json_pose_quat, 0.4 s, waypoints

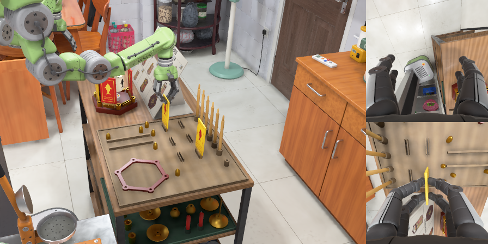R 574 -188 153, -2 -10 -99, -96 26 0, 0, tips 18 -9 146, 18 7 146, -18 8 147, -18 -8 147. L 373 467 169, 0 0 -100, 89 -46 0, 126, tips 18 74 147, 18 -74 147, -18 -74 147, -18 74 147. Base. Camera -231 -1422 1028, 49 67 -56, 82 -56 4
{"right": {"position": [0.574, -0.188, 0.153], "rotation": [0.040, 0.605, -0.794, 0.033], "gripper": 0.000, "thumb": [0.018, -0.009, 0.146], "index": [0.018, 0.007, 0.146], "middle": [-0.018, 0.008, 0.147], "ring": [-0.018, -0.008, 0.147]}, "left": {"position": [0.373, 0.467, 0.169], "rotation": [0.001, 0.854, 0.520, -0.002], "gripper": 0.126, "thumb": [0.018, 0.074, 0.147], "index": [0.018, -0.074, 0.147], "middle": [-0.018, -0.074, 0.147], "ring": [-0.018, 0.074, 0.147]}, "base": [0.000, 0.000, 0.000]}

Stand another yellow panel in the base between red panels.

{"right": {"position": [0.575, -0.184, 0.174], "rotation": [0.040, 0.609, -0.791, 0.033], "thumb": [0.018, -0.001, 0.142], "index": [0.018, -0.007, 0.140], "middle": [-0.018, -0.006, 0.140], "ring": [-0.018, 0.006, 0.140]}, "left": {"position": [0.373, 0.468, 0.169]}}
